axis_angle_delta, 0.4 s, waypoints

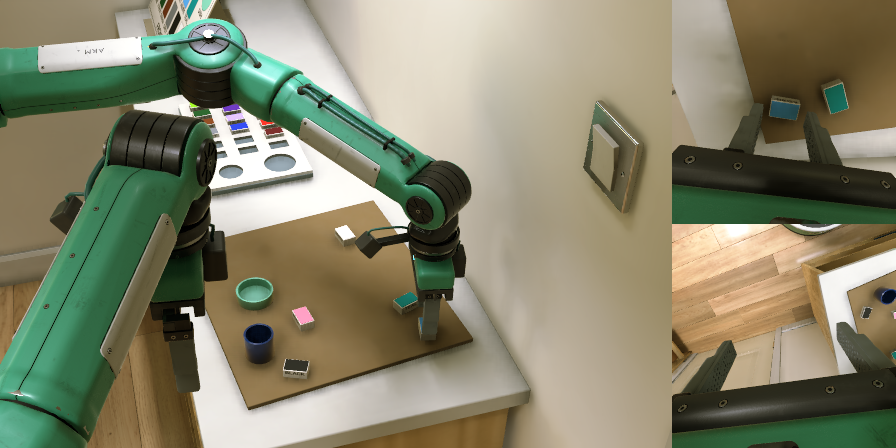R 438 -246 327, 0 0 -100, 0 100 0, 110. L 748 37 48, 0 0 -100, 8 100 0, 45. Camera 505 -909 974, 9 78 -62, 99 -13 -1

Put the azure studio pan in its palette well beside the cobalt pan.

right position: 0.0 0.0 0.0; rotation: -0.69 -0.72 0.01 0.1
left position: 0.1 0.1 -2.1; rotation: 0.93 -0.01 -0.36 0.2
